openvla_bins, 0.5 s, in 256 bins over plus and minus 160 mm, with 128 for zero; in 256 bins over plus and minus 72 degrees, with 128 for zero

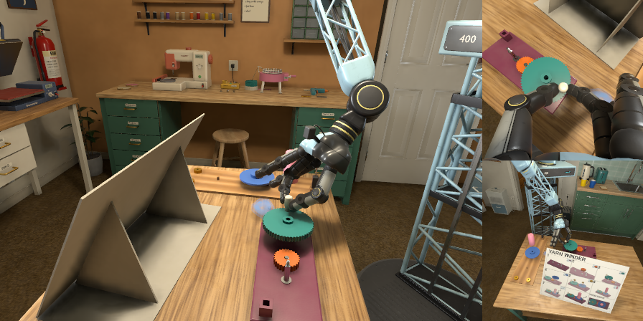R 117 89 702, -61 79 5, -46 -40 80, 10, tips 0 -18 175, 30 108 170, 0 16 178, -30 108 170. Camera 463, 2 -91 -40

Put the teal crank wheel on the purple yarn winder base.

126 131 130 128 128 128 0 128 128 128 128 128 128 128 128 128 128 128 128
